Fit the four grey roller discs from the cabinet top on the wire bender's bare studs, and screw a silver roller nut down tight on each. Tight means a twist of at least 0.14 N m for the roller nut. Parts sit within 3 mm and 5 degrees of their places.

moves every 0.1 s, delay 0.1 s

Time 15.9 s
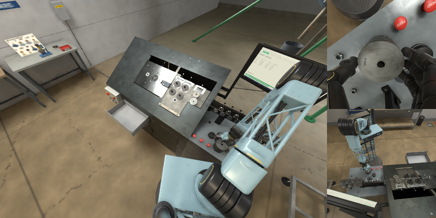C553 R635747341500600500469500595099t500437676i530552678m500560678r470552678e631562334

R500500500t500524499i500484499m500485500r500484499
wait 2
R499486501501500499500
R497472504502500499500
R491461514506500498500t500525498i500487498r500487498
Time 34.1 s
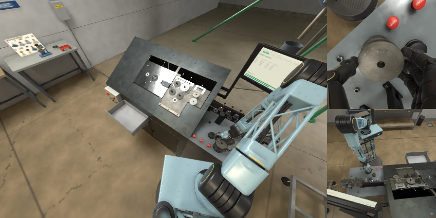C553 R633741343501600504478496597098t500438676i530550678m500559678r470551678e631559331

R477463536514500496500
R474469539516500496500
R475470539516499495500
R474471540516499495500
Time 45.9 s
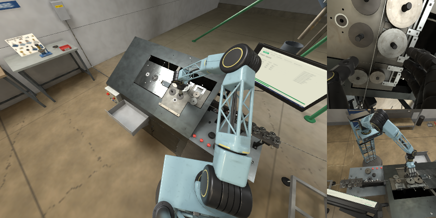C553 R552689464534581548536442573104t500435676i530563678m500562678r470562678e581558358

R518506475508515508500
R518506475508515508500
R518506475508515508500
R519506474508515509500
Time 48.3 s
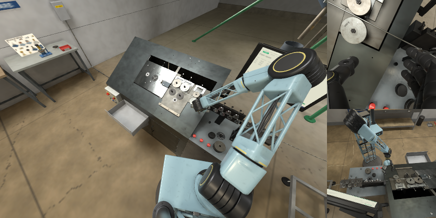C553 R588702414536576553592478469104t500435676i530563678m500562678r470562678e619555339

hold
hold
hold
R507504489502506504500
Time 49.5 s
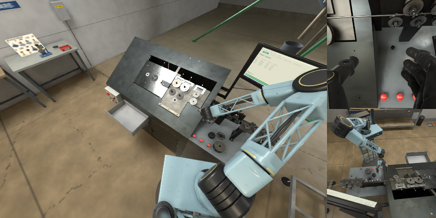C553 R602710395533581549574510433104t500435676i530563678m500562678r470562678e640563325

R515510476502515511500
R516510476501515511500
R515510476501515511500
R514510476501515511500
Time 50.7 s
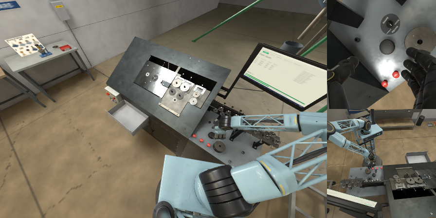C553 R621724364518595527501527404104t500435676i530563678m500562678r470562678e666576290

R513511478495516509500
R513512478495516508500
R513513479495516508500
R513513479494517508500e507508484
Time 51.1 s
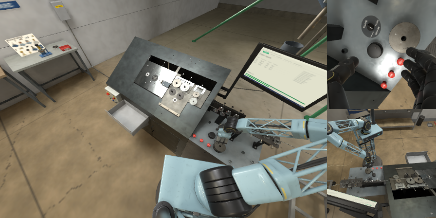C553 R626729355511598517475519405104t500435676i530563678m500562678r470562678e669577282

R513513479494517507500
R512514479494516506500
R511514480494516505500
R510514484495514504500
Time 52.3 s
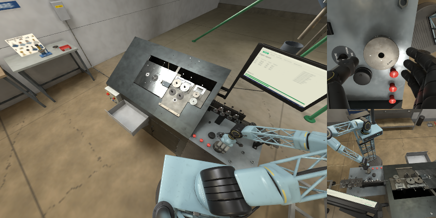C553 R635745340500600500434500425104t500435676i530563678m500562678r470562678e675590274

hold
hold
R499500501
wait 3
R500508499t500497500i500503500m500504500r500504500
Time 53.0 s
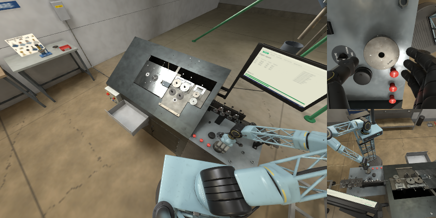C553 R635746341500600500434500425104t500435676i530563678m500562678r470562678e675590274

R501517499t500494500i500506500m500506500r500507500
R501521500
R501519501
R500517500
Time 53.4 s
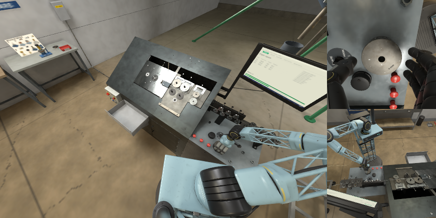C553 R635753341500600500434500425114t500430676i530568678m500567678r470568678e676595276

R500515500e503515501
R500509500e503511497
Re501504498
hold
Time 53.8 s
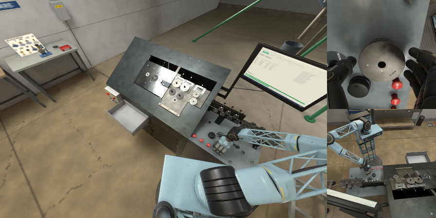C553 R635758340500600500434500425115t500430676i530568678m500568678r470568678e677602276

hold
Rt500504500i500498500m500498500r500498500
Rt500508500i500494500m500495500r500495500
R499500500t500510500i500491500m500492500r500491500
Rt500510500i500490500m500490500r500489500
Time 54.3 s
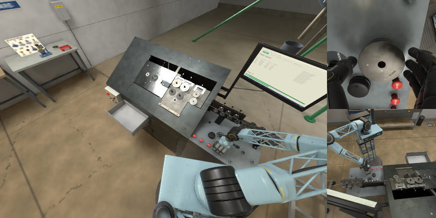C553 R635757341500600500434500425110t500433676i530566678m500566678r470567678e677602276

Ri500489500m500489500r500489500
Rt500494500i500489500m500501500r500489500
Ri500488500m500501500r500489500
Rt500498500i500499500m500499500r500500501
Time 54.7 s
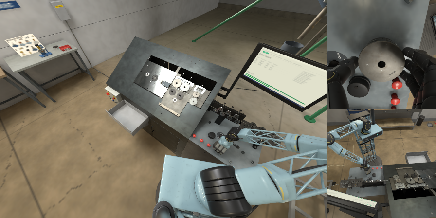C553 R635758341500600500434500425101t500437676i530553678m500561678r470554678e678602276

Rt500510500i500497500m500495500r500497500
Rt500520500i500493500m500490501r500493500
Rt500525499i500489499m500487500r500489499
Rt500522499i500488499m500487500r500488499
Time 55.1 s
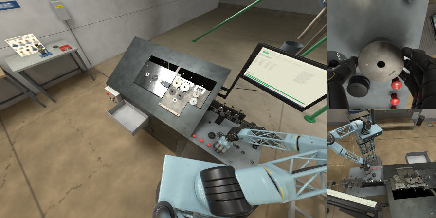C553 R635758340500600500434500425099t500438676i530552678m500560678r470552678e678602276

Rt500524498i500485498m500484499r500485498
Ri500485499
hold
Ri500486499r500486499
hold
R501497500
R501486500
R500472501500501500500
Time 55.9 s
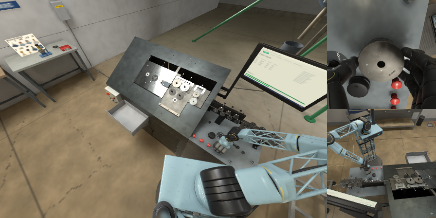C553 R635757340500600500434500425098t500438676i530551678m500559678r470551678e677601276

R496457504502503500500
R490447509505504499500e491458487
R482450518509506498500e493469487
R474460526512507497500e498486490
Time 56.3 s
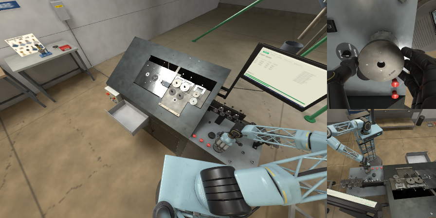C553 R632740343501600505430505428098t500438676i530551678m500559678r470551678e675589273

R470468532515507497500e502503492
R468471534517507497500e505513494
R467472533517507498500e506523497
R466474534517507498500e508532501
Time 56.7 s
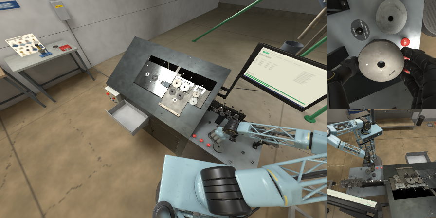C553 R619727357507596526423522440098t500438676i530551678m500559678r470551678e675589270

R467476535517507498500
R466477536517507498500
R465478536515507499500
R465479536514507499500
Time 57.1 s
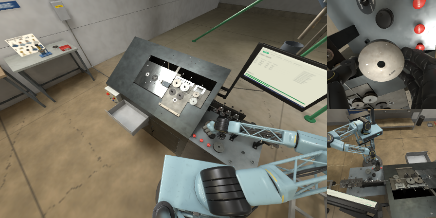C553 R605718373514587547418537456098t500438676i530551678m500559678r470551678e678604275

R465480537512507499500
R464480537511506499500
R464481538510506499500
R465483538508507500500
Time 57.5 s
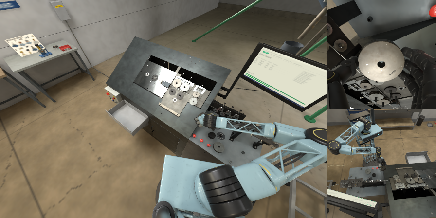C553 R590710390520578559414543471098t500438676i530551678m500559678r470551678e675617294

R465483538507507500500
R464483538506507499500
R463484538504507499500
R463485538503507500500
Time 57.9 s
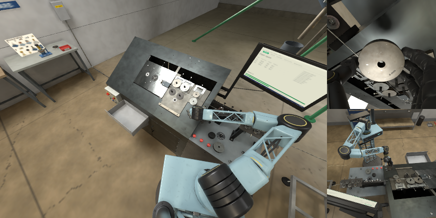C553 R575704407526573563412545485098t500438676i530551678m500559678r470551678e663625318

R464485539503507500500
R465485539502507500500
R464486539502507500500
R464487539502508499500
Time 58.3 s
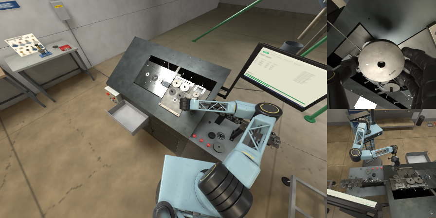C553 R559699424533572561411544496098t500438676i530551678m500559678r470551678e646628340

R464488539502508499500
R465489540502507500500
R468493540502506500500
R471496539502506500500
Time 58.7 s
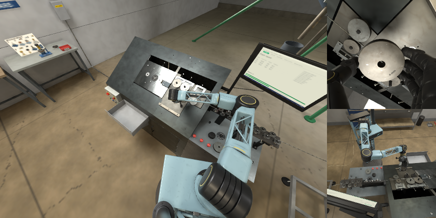C553 R544696442540571558411545507098t500438676i530551678m500559678r470551678e626630358

R478503533502504500500
R486510527503503500500
R496514519
R501513512
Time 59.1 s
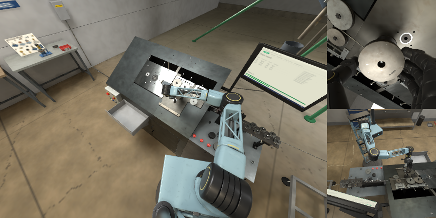C553 R535701456544570556412544514098t500438676i530551678m500560678r470551678e610633367

R503507504
R501499500501499501500
hold
hold
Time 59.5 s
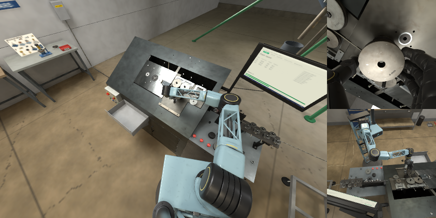C553 R536704458543570556411543514098t500438676i530551678m500560678r470551678e608636367

hold
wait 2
R501495497
hold
hold
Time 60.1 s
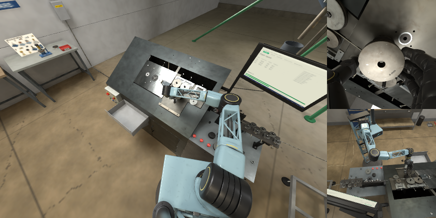C553 R536704458543570557411543514098t500438676i530551678m500560678r470551678e609636367

hold
R502500502
R506504504500500500500
R506504504
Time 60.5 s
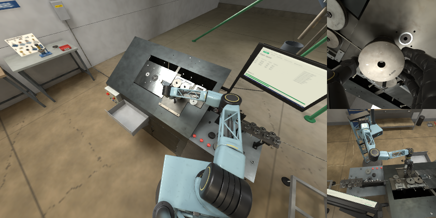C553 R537705459543570557411543514098t500438676i530551678m500560678r470551678e609636367

R503501502500500500500
R501498500
R501496500
R502496501
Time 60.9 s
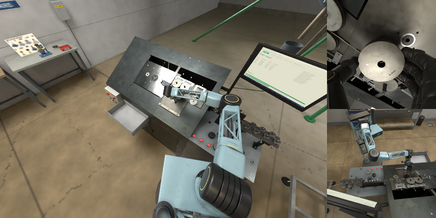C553 R538707460543571556411543514098t500438676i530551678m500560678r470551678e609637367

R502496501499500500500
R502495501495500504500
R502493502490500508500
R503493502487500511500
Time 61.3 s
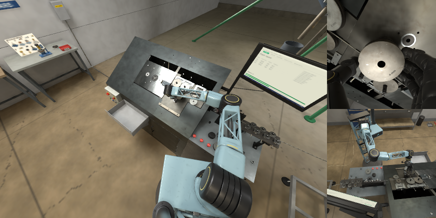C553 R539707461541574554410542512098t500439676i530551678m500560678r470551678e610637366

R503494502488500510500
R502496501493500506500
R501498500
hold
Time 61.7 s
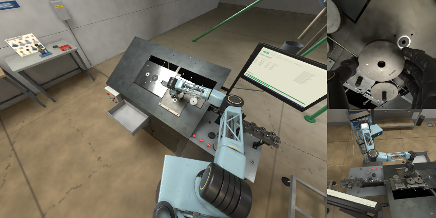C553 R540707462531586540405531506098t500439676i530551678m500560678r470551678e612638365

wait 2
R499495498500500500500
hold
R501499500
R503505503
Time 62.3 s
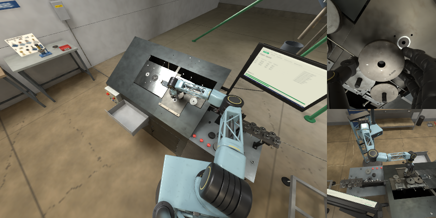C553 R540708462531586540405531506098t500439676i530551678m500560678r470551678e612638365

R505510505
R505511506
R504508505e500510498
R503505503e499509499
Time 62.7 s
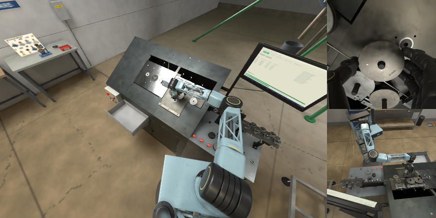C553 R542713465531586540405531506098t500439676i530551678m500560678r470551678e611640365

R502502501e499503500
R501499500e499499501
R500497499e502499499
Re502499499
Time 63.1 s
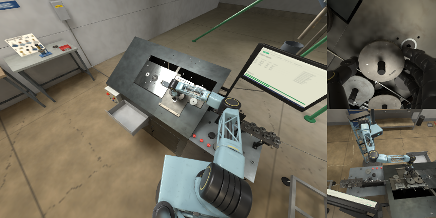C553 R543717466531586540405531506098t500439676i530551678m500560678r470551678e610644365

hold
hold
R500500500500500500500t500512500i500493499m500492500r500493499
Rt500501500i500499500m500500501r500499500
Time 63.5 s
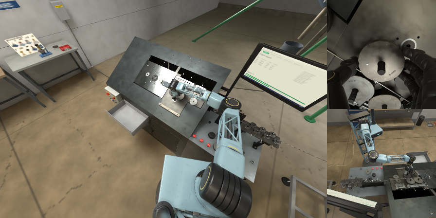C553 R543717467530586540405531506098t500439676i530551678m500560678r470551678e611644365

Rt500499500i500501500m500501500r500501500
R500499500
Ri500501500m500501500r500501500
Rt500499500i500501500m500501500r500501500
Rt500495500i500505500m500505500r500505500
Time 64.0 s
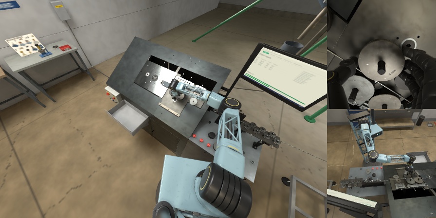C553 R543716467530586540405531506102t500436676i530554678m500562678r470553678e611644365

Ri500509500m500504500r500509500
Rt500497500m500502500
Ri500504500m500499500
Rm500498500r500501500
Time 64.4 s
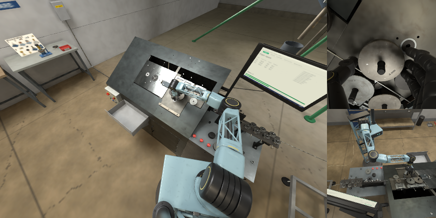C553 R543716467530586540405531506107t500434676i530562678m500565678r470562678e611644365

Rm500497500
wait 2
R500499499
R500498499
R500498499t500499500
Rt500500501
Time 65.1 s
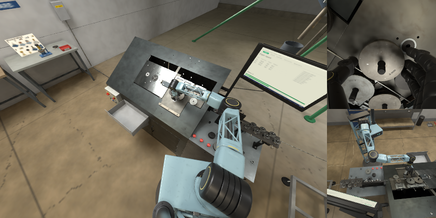C553 R543716467530586540405531506106t500434676i530562678m500563678r470562678e611643365

Rt500501500
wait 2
Rt500501500
Rt500501500
R499500500
hold
R500501500
hold
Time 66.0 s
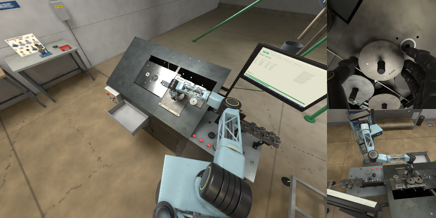C553 R543716467530586540405531506105t500435676i530562678m500563678r470562678e611643365

R500500500
R499497499
R495487495
R492476489
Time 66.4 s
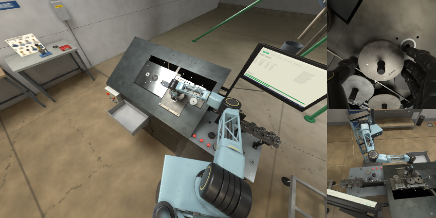C553 R543716466530586540405531506104t500435676i530562678m500563678r470562678e611643365

R493467480
R498464472499499499500
R511472464500496500500
R523485457502493501500
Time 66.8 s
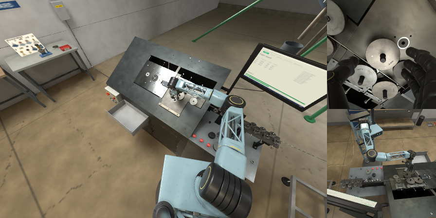C553 R541703458530586541405531505104t500435676i530562678m500563678r470562678e615636364

R532495454503492502500
R534501454503491502500
R533506455503491502500e553509452
R534507457504492502500
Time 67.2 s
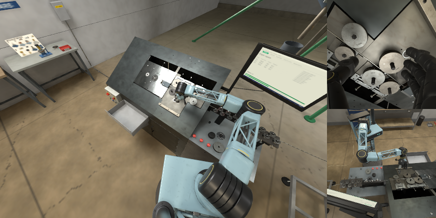C553 R552699440523584548404529495104t500435676i530562678m500563678r470562678e637635349

R534508458504492502500
R534509458504491501500e544485446
R533509458504491501500e541478444
R534509458503492501500
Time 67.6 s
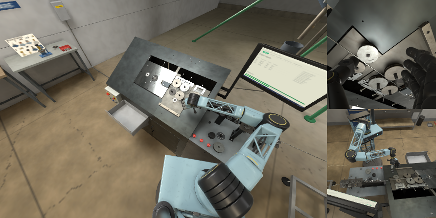C553 R567702422514581557405528485104t500435676i530562678m500563678r470562678e658635326

R534511459502492501500
R535511459501492501500
R534512458499492500500
R534513458498492499500
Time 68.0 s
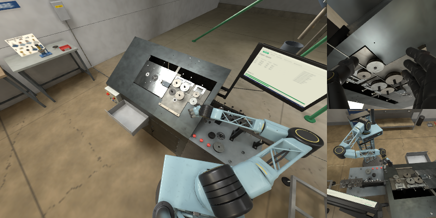C553 R581706404506579562407528474104t500435676i530562678m500563678r470562678e673632299

R534515459496492499500
R534515460494493499500
R533516460492493498500
R533517460490493497500
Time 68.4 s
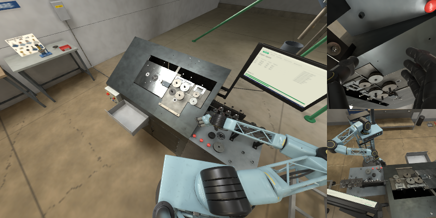C553 R596713386501581558412528462104t500435676i530562678m500563678r470562678e680625273

R533518461488493497500
R532519462486493497500
R532520463484493497500
R532520464482492497500e492453507
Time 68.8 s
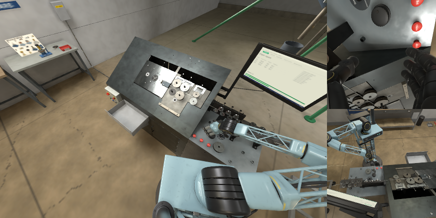C553 R611721369499590544418525449104t500435676i530562678m500563678r470562678e680608260

R531521464482492498500
R531523464482493498500
R530525466482493498500e494481518
R528527469483493498500
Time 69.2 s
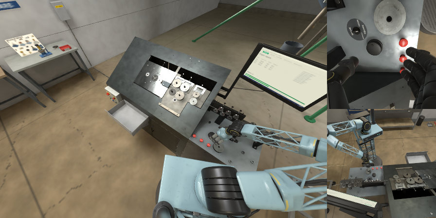C553 R625731352499598521426513435104t500435676i530562678m500563678r470562678e677592263

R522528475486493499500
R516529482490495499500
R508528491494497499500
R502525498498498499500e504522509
